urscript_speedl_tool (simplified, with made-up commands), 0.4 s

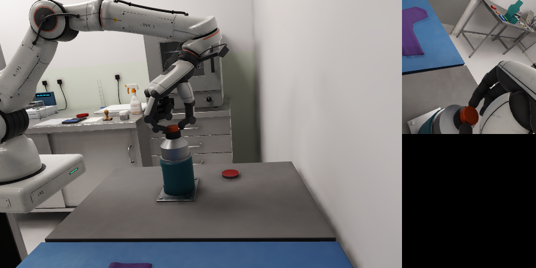R -96 191 703, -1 100 0, -87 -1 -49, 18, tips 24 38 155, 24 93 157, 9 62 103, -14 57 91, -30 56 82. Base. Camera 370, -2 28 96, 100 8 0

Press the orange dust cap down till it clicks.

speedl(in_tool([0.000, 0.001, -0.010, 0.00, 0.00, 0.00]), a=5)
rq_move(228)
set_thumb([0.000, 0.003, 0.000])
set_index([0.000, -0.002, 0.000])
set_middle([0.000, 0.000, -0.003])
set_ring([0.000, 0.002, -0.007])
set_little([0.000, 0.001, -0.006])
set_base([0.000, 0.000, 0.000])
